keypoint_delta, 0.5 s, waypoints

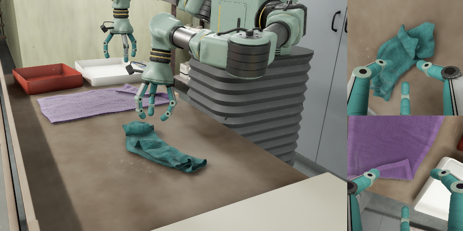R -201 286 1359, 0 100 -1, -37 0 93, 107, tips 0 -62 147, 53 31 147, -53 31 147. L -53 358 909, -12 97 -19, -19 17 97, 50, tips 0 33 146, 29 -16 147, -29 -16 147. Base. Camera 440, 1 37 93, 100 -2 0

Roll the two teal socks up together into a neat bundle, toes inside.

R500500501501499495498499503i500500500m500500500 L448510592544504445519464446t500500501i500499500m500499500 B500500500
